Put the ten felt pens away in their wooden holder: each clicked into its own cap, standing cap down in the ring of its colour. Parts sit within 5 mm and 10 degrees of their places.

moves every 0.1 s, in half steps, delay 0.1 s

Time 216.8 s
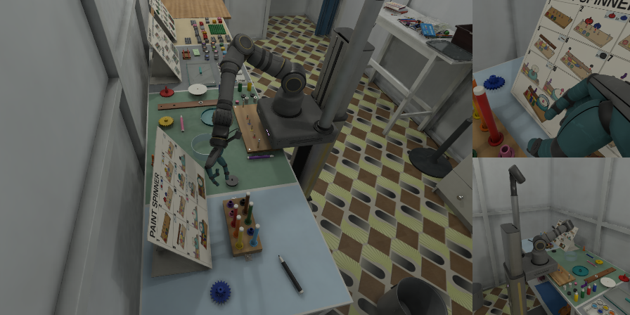C548 R493676387541577451421504439016t513519604i513560606m505536562e509610498

R443518623540512518500
R443520621540512518500
R445522621540512518500
R445524619538512518500e530466522
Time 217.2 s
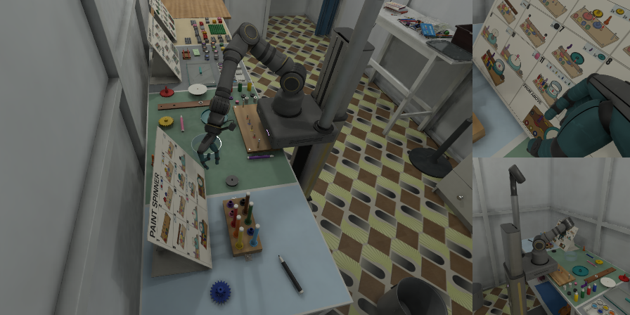C548 R483680408529590467416508447016t513519604i513560606m505536562e514603507

R443524621538512520500e528470518
R443524619538512520500e526474512
R443524619538512520500e524474506
R445526617538512518500e520478500
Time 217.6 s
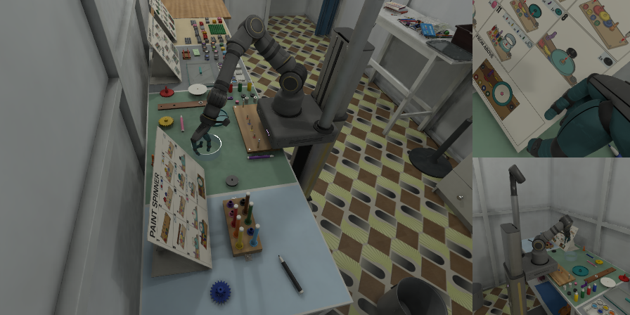C548 R473684429517597486411509455016t513519604i513560606m505536562e519598510

R443526619538512518500e516484498
R443528619538512518500e510490496
R443528619538514520500e504496494
R445528617538514520500e498500494
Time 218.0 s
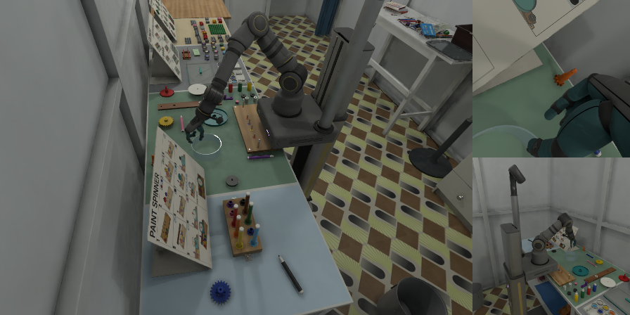C548 R464689449507600506408509463016t513519604i513560606m505536562e522595510

R443528617538512520500e492508496
R443530617538512520500e486514498
R445530615538512520500e480520500
R451528603534512518500
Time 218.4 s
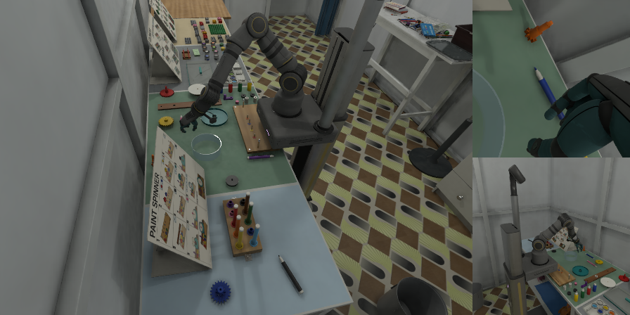C548 R454694469498596528404506472016t513519604i513560606m505536562e521596510

R459524588528510514500
R467520568522506512500
R475514550516504508500
R484508534512504506500
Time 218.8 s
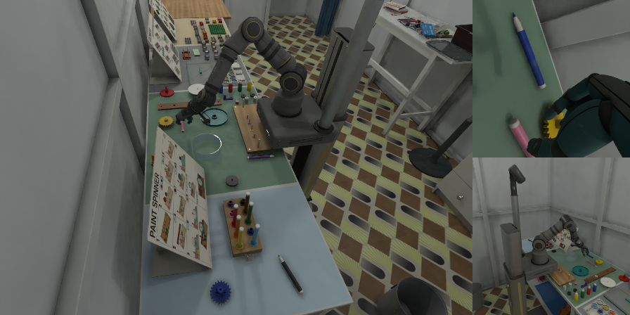C548 R446698486492589544402502478016t513519604i513560606m505536562e518599510

hold
hold
hold
R500500500
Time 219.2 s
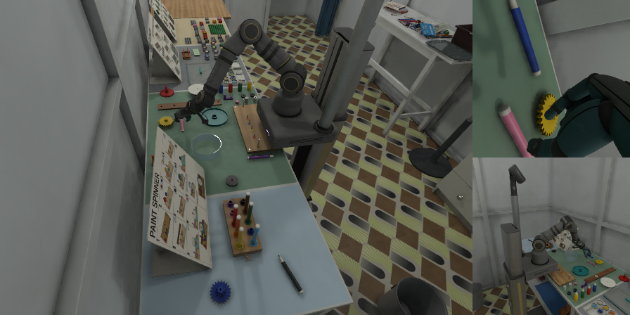C548 R444699490490587549402500480016t513519604i513560606m505536562e517601510

hold
hold
R500502498
hold
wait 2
